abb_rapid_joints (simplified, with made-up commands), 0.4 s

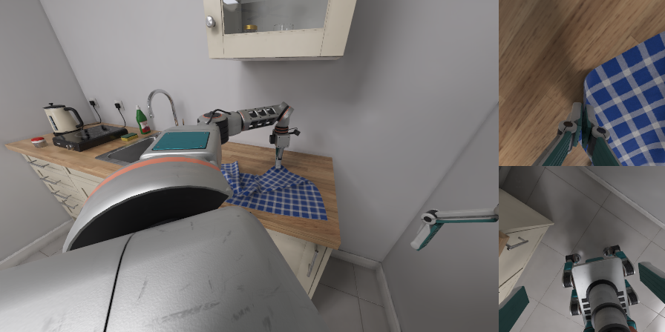R joints 118 5 -87 93 -102 115 -129, 417 44 1132, 0 0 -100, 0 -100 0, 144. L joints 99 71 -98 63 -123 110 -61, 530 702 952, 0 0 -100, -30 -95 0, 2. Torso joints 282. Camera 87 82 1392, 35 78 -51, 91 -41 0
T_ROB_R: MoveAbsJ [117.8,5.2,-87.0,92.8,-101.7,114.8,-128.8], v10, fine, tool0;
T_ROB_R: g_MoveTo 143.9;
T_ROB_L: MoveAbsJ [99.4,71.4,-98.3,63.5,-122.6,109.6,-61.0], v10, fine, tool0;
T_ROB_L: g_MoveTo 1.6;
Set_torso [282.0];

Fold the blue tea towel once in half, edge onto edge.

T_ROB_R: MoveAbsJ [117.8,5.2,-87.0,92.9,-101.7,114.8,-128.8], v10, fine, tool0;
T_ROB_R: g_MoveTo 144.0;
T_ROB_L: MoveAbsJ [103.6,76.7,-96.3,78.9,-128.6,110.9,-48.5], v200, fine, tool0;
T_ROB_L: g_MoveTo 0.0;
